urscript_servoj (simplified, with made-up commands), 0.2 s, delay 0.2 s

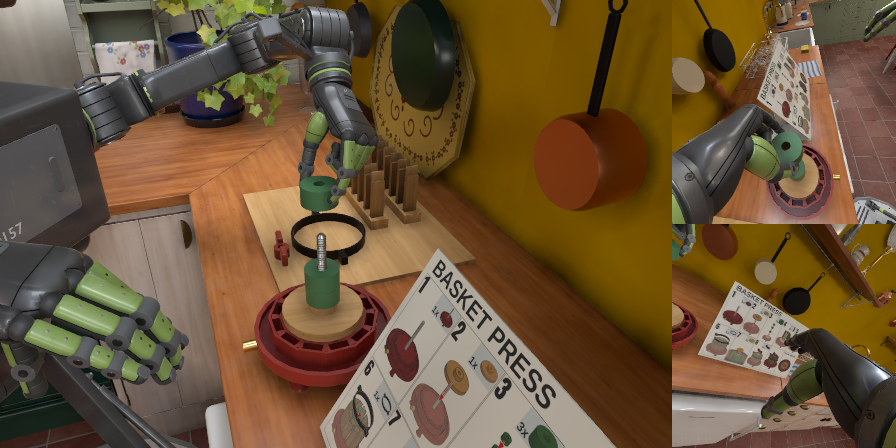R joints 118 76 -88 117 -94 61 -153, 478 -279 1223, 31 11 -94, 89 32 33, 96, tips 15 -12 123, 21 106 124, 4 106 125, -13 107 122, -28 104 102. L joints 113 43 -93 89 116 -59 25, 519 85 1201, -21 -37 -91, -86 50 -1, 28, tips 15 -16 124, 15 -73 125, 7 -45 63, -10 -43 56, -22 -42 51. Torso joints 452. Base. Camera 730 -479 1502, -28 81 -51, 95 32 -1
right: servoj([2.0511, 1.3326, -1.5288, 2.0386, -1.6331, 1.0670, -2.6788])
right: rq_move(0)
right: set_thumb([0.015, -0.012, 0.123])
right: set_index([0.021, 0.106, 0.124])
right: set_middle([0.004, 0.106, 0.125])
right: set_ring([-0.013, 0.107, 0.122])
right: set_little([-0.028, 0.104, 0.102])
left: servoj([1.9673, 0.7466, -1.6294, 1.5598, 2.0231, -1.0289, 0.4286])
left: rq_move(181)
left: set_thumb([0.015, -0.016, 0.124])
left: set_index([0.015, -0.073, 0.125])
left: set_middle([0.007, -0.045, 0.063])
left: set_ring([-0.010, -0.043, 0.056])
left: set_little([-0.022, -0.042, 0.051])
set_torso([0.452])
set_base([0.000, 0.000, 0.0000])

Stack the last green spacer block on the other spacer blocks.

left: servoj([1.9281, 0.7691, -1.6423, 1.6015, 1.9846, -0.9837, 0.4410])
left: rq_move(221)
left: set_thumb([0.017, -0.040, 0.120])
left: set_index([0.018, -0.050, 0.120])
left: set_ring([-0.010, -0.044, 0.056])
set_base([0.000, 0.000, -0.0002])
